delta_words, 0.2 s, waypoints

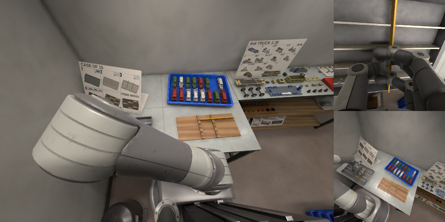R -230 724 299, 16 99 1, 98 -16 8, 0, tips 0 -8 175, 30 -19 145, 0 14 178, -30 -20 145. Base. Head -5 57. Camera 771, 0 84 54, 100 0 0

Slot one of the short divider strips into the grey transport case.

R down 9 tipaway 0t500504498i500500500m500496498r500500500 B500500500
